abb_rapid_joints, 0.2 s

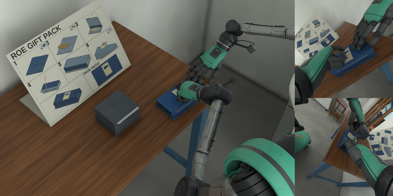R joints 83 33 -99 52 139 -67 -97, 566 -156 827, 0 13 -99, -13 98 13, 30, tips 55 104 74, 27 143 97, 4 155 100, -17 144 99, -40 123 85. L joints 33 11 -50 105 -13 -87 55, 512 3 857, 19 4 -98, -97 -11 -20, 0, tips 33 -78 94, 29 -110 121, 5 -40 64, -10 -37 58, -22 -37 55. Torso joints 260. Base. Camera -135 641 1953, 52 -37 -77, -58 -81 -1
T_ROB_R: MoveAbsJ [83.0,33.4,-99.0,52.0,139.1,-67.1,-96.7], vmax, fine, tool0;
T_ROB_R: g_MoveTo 30.3;
T_ROB_R: Set_thumb [55.2,103.7,74.2];
T_ROB_R: Set_index [27.1,143.0,97.1];
T_ROB_R: Set_middle [4.4,155.1,100.4];
T_ROB_R: Set_ring [-17.5,143.8,98.5];
T_ROB_R: Set_little [-39.5,122.5,85.0];
T_ROB_L: MoveAbsJ [32.5,10.6,-49.7,104.6,-13.4,-86.9,55.1], vmax, fine, tool0;
T_ROB_L: g_MoveTo 0.0;
T_ROB_L: Set_thumb [32.9,-77.7,94.0];
T_ROB_L: Set_index [28.9,-109.8,121.2];
T_ROB_L: Set_middle [5.5,-40.1,64.1];
T_ROB_L: Set_ring [-9.8,-37.5,58.2];
T_ROB_L: Set_little [-22.0,-37.2,54.9];
Set_torso [260.0];
Set_base [0.0,0.0,0.0];

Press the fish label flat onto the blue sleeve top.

T_ROB_R: MoveAbsJ [83.5,32.2,-100.9,51.5,136.9,-66.4,-95.0], vmax, fine, tool0;
T_ROB_R: g_MoveTo 15.4;
T_ROB_R: Set_thumb [55.3,103.7,74.2];
T_ROB_R: Set_index [26.1,141.0,99.1];
T_ROB_R: Set_middle [4.4,141.0,113.4];
T_ROB_R: Set_ring [-16.5,140.8,102.5];
T_ROB_L: MoveAbsJ [31.8,10.7,-50.1,105.5,-13.9,-87.5,55.4], vmax, fine, tool0;
T_ROB_L: Set_thumb [32.9,-77.6,93.9];
T_ROB_L: Set_index [29.0,-109.7,121.2];
T_ROB_L: Set_middle [5.5,-40.1,64.0];
T_ROB_L: Set_ring [-9.9,-37.6,58.1];
T_ROB_L: Set_little [-21.3,-37.1,54.8];
